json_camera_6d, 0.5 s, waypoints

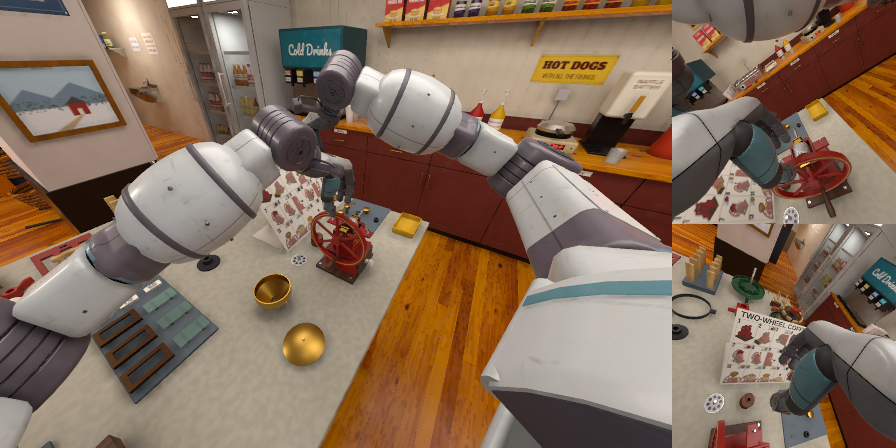R -70 -173 668, 0 80 61, -51 -52 68, 56, tips 21 20 153, 34 96 155, 9 96 154. L 6 -54 588, 7 70 71, -49 64 -59, 40, tips 21 -28 153, 34 -88 155, 9 -89 155. Base. Head -41 37. Camera 602, 0 -80 -61
{"right": {"position": [-0.070, -0.173, 0.668], "rotation": [-0.858, 0.313, -0.407, -0.514, -0.518, 0.684], "gripper": 0.056, "thumb": [0.021, 0.020, 0.153], "index": [0.034, 0.096, 0.155], "middle": [0.009, 0.096, 0.154]}, "left": {"position": [0.006, -0.054, 0.588], "rotation": [0.868, 0.307, -0.390, -0.491, 0.645, -0.586], "gripper": 0.040, "thumb": [0.021, -0.028, 0.153], "index": [0.034, -0.088, 0.155], "middle": [0.009, -0.089, 0.155]}, "base": [0.000, 0.000, 0.000], "head": [-0.719, 0.651]}

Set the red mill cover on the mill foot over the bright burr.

{"right": {"position": [-0.070, -0.173, 0.668], "rotation": [-0.858, 0.313, -0.408, -0.514, -0.518, 0.684], "gripper": 0.056, "thumb": [0.021, 0.020, 0.153], "index": [0.034, 0.096, 0.155], "middle": [0.009, 0.096, 0.154]}, "left": {"position": [-0.077, -0.016, 0.514], "rotation": [0.906, 0.258, -0.337, -0.420, 0.658, -0.624], "gripper": 0.080, "thumb": [0.021, -0.006, 0.153], "index": [0.034, -0.110, 0.155], "middle": [0.009, -0.110, 0.155]}, "base": [0.000, 0.000, 0.000], "head": [-0.719, 0.651]}
